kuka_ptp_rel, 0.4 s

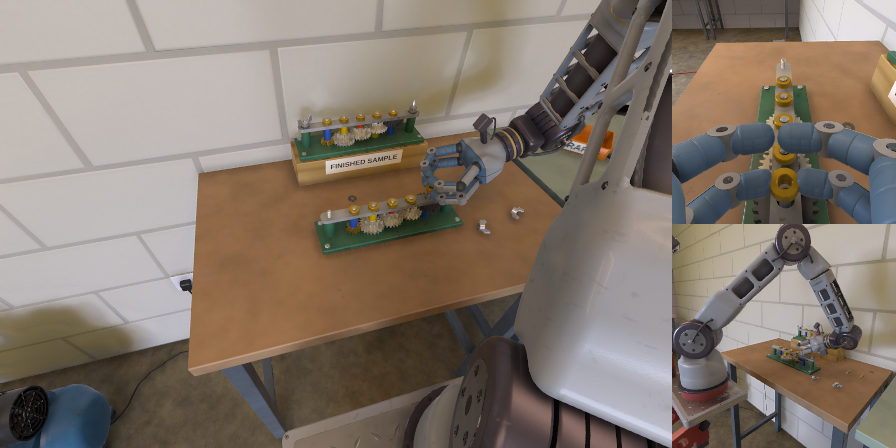R joints 40 41 108 45 88 -67, 706 -118 100, 1 92 -39, 100 -1 1, 1, tips 18 -13 128, 18 4 126, -18 15 130, -18 -15 130. Torso joints 377. Base. Head -15 48. Camera 300 169 497, 65 -18 -74, -26 -97 0

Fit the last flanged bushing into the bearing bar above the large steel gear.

PTP_REL {A1 0.15, A2 1.96, A3 -0.31, A4 0.33, A5 -0.17, A6 -1.49}
